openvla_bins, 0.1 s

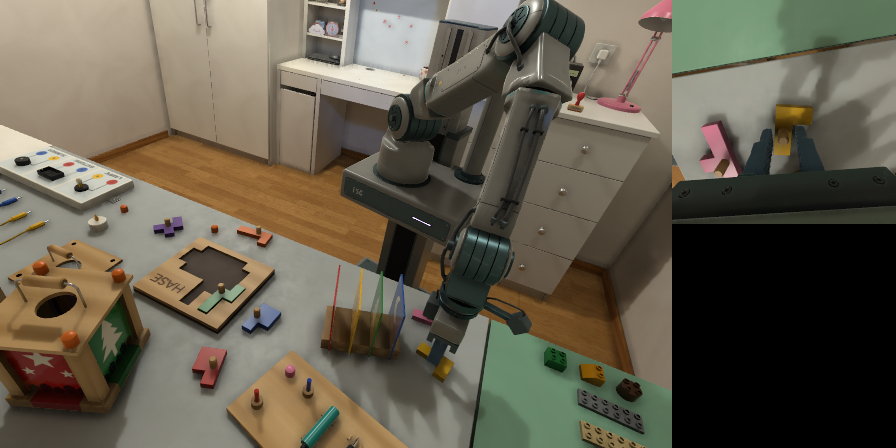R 181 225 639, -11 81 58, -50 46 -74, 26. Base. Camera 560, 10 -81 -58

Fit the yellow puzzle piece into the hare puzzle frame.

128 128 128 128 128 128 0 128 128 128
